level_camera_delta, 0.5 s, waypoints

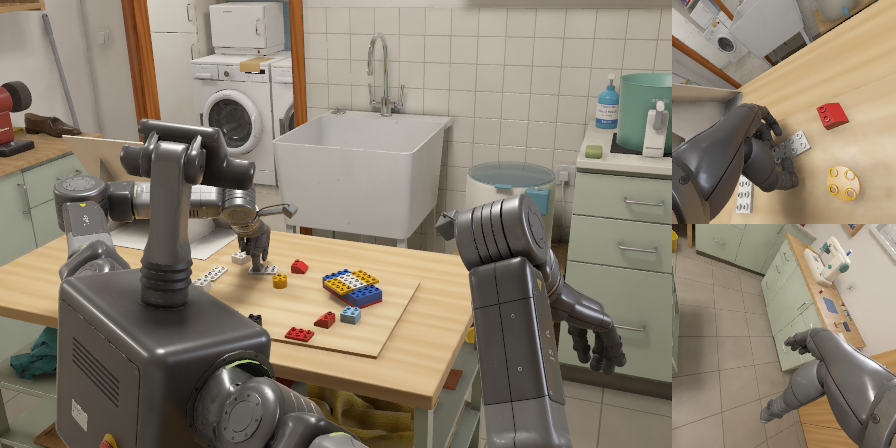R 234 455 688, 0 100 0, 87 0 49, 96, tips 15 -12 123, 21 106 124, 4 106 125, -13 107 122, -28 104 102. L -185 665 1449, 0 100 0, -8 0 -100, 21, tips 16 -21 106, 17 -72 107, 6 -43 75, -10 -40 66, -22 -39 60. Base. Camera 687, -1 36 93, 100 3 0

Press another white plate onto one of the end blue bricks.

R500500500500500500500 L500515500500500500493t501495500i500505500m500500500r500500500l500500500 B500500500
